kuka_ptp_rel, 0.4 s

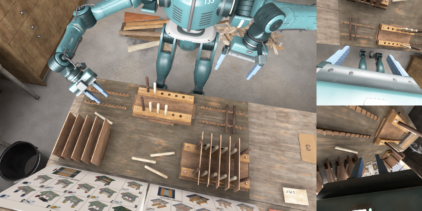R joints 69 57 -58 72 -64 80 -25, 557 -299 131, 18 69 -70, -62 63 46, 36. L joints 126 53 -96 110 -66 92 -123, 412 196 287, 17 -13 -98, -4 -99 13, 110. Torso joints 363. Base. Camera 893 35 874, -43 -11 -90, -24 97 0

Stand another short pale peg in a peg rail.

R: PTP_REL {A1 -1.40, A2 -4.04, A3 1.76, A4 -8.98, A5 -3.47, A6 0.46, A7 -31.91}
